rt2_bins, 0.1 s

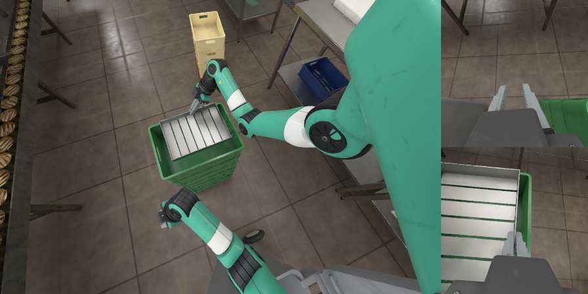R 371 -462 946, 51 22 -83, 45 -89 4, 3. L 419 14 927, 49 27 -83, 48 -87 0, 32. Base. Camera 204 -56 1545, 3 -36 -93, -100 -7 0

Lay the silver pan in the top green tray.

0 129 129 126 128 128 128 255 128 128 128 128 128 128 154 128 128 128
